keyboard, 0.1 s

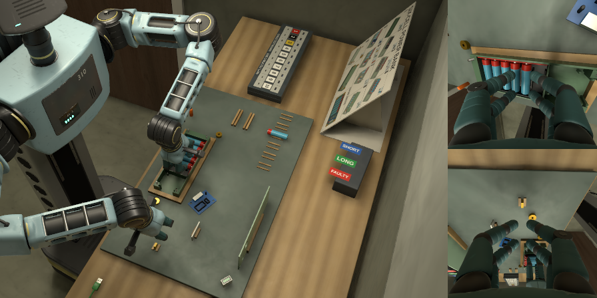R -176 1095 573, 11 95 29, -93 -1 36, 12, tips 19 -14 131, 19 14 131, -19 14 131, -19 -14 131. L -126 1138 820, 11 95 30, -36 31 -88, 21, tips 19 19 130, 19 -19 131, -19 -19 131, -19 19 131. Base. Camera 1199, 0 80 60, 100 0 0

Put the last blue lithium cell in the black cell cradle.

R> x1 L> d6 r6 w2 k1 q4 middle 0 -1 0 ring 0 1 0
